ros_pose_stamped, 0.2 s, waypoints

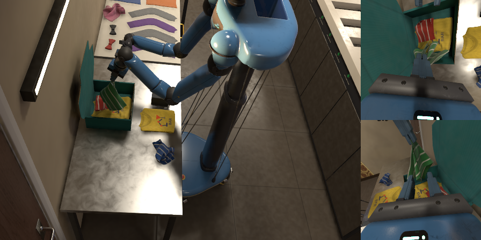R 561 -112 260, 21 95 -25, 98 -21 0, 34. L 576 19 321, 30 -17 -94, -89 31 -34, 2. Base. Camera 396 1305 1653, -11 -61 -79, -99 1 13
right_pose: {position: {x: 0.5609, y: -0.1118, z: 0.2602}, orientation: {x: -0.616, y: -0.496, z: -0.477, w: 0.383}}
right_gripper: {position: 0.0341}
left_pose: {position: {x: 0.5763, y: 0.0194, z: 0.3208}, orientation: {x: -0.565, y: 0.807, z: -0.158, w: 0.075}}
left_gripper: {position: 0.0021}
base: {forward: 0.0000, left: 0.0000, turn_left: 0.000}

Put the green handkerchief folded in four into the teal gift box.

right_pose: {position: {x: 0.5484, y: -0.1052, z: 0.2659}, orientation: {x: -0.597, y: -0.482, z: -0.500, w: 0.401}}
left_pose: {position: {x: 0.5764, y: 0.0195, z: 0.3209}, orientation: {x: -0.565, y: 0.806, z: -0.158, w: 0.076}}
left_gripper: {position: 0.0000}
base: {forward: 0.0000, left: 0.0002, turn_left: 0.000}
